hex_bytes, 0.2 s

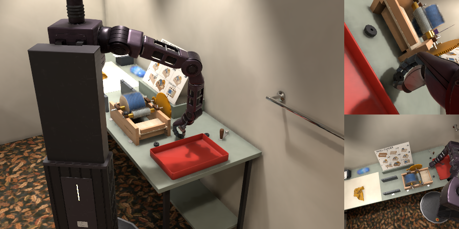R 52 932 1544, 12 98 13, -75 0 66, 21, tips 13 22 104, 20 55 105, 5 56 106, -8 34 52, -18 33 47. Base. Camera 963, 1 47 88, 100 -1 0

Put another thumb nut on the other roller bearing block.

89182F5D9800800800ED08008008008008008008008008008008008008018017F2800800800
